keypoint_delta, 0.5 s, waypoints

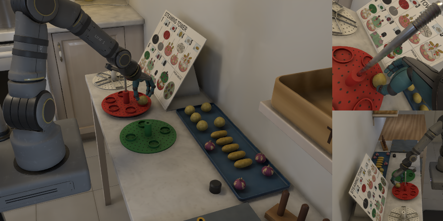R -81 583 1047, 0 100 0, 72 0 69, 36, tips 13 14 105, 18 63 105, 4 62 105. Base. Camera 639, 0 53 85, 100 -1 0

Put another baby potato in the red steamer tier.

R593456454484500492517501504t500493500i500509500m500510500 B500500500
